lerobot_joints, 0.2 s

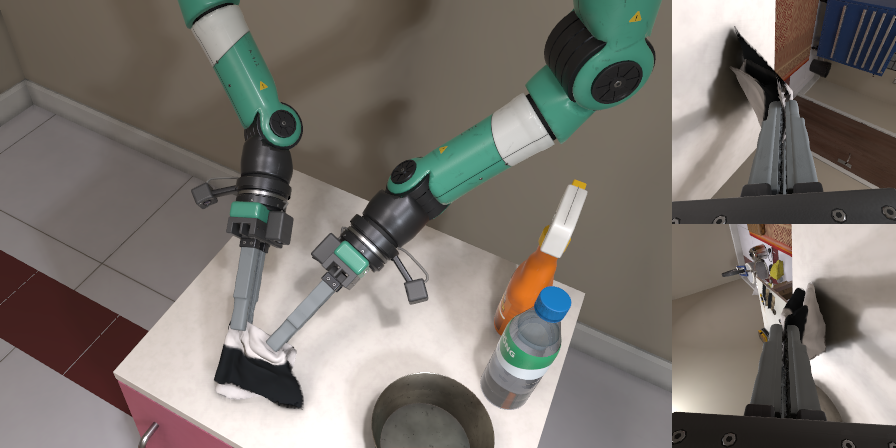R joints -65 -14 64 -89 -39 46, 250 -21 818, 82 28 -50, -55 16 -82, 3. L joints -56 -17 66 -102 -28 50, 252 30 819, 80 -34 -49, 56 12 82, 3. Torso joints 421. Base. Camera 586 215 1451, -62 -24 -74, -43 90 7
{"right_j1.pos": -65.5, "right_j2.pos": -13.7, "right_j3.pos": 64.3, "right_j4.pos": -89.4, "right_j5.pos": -39.1, "right_j6.pos": 46.5, "right_grip.pos": 4, "left_j1.pos": -55.7, "left_j2.pos": -16.5, "left_j3.pos": 66.2, "left_j4.pos": -101.9, "left_j5.pos": -28.4, "left_j6.pos": 50.1, "left_grip.pos": 3, "t1.pos": 420.7, "forward.pos": 0.0, "left.pos": 0.0, "turn_left.pos": 0.0}

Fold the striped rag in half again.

{"right_j1.pos": -76.7, "right_j2.pos": -14.8, "right_j3.pos": 63.3, "right_j4.pos": -79.0, "right_j5.pos": -42.6, "right_j6.pos": 47.9, "right_grip.pos": 5, "left_j1.pos": -68.1, "left_j2.pos": -17.9, "left_j3.pos": 64.7, "left_j4.pos": -89.0, "left_j5.pos": -33.3, "left_j6.pos": 49.4, "left_grip.pos": 0, "t1.pos": 420.6, "forward.pos": 0.0, "left.pos": -0.1, "turn_left.pos": 0.0}
